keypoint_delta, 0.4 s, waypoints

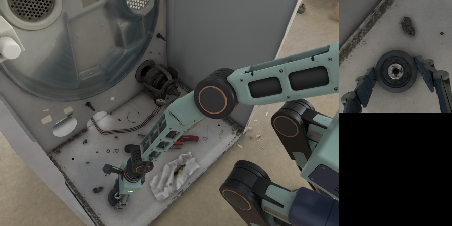R -200 966 353, -40 91 -7, -15 1 99, 75. Camera 1020, 0 79 61, 100 0 0

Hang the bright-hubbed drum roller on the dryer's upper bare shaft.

R500500500499500509502500490
